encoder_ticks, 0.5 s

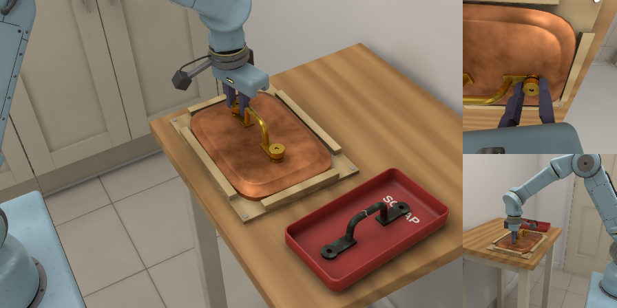R joints -19 27 -17 102 -7 61 -32, 551 60 47, 0 -1 -100, -25 97 -1, 24. Torso joints 374. Camera 198 -744 709, 29 69 -67, 89 -45 -8
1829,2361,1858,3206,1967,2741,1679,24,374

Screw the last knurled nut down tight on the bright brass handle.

1707,2412,1664,3173,2077,2790,2317,15,374
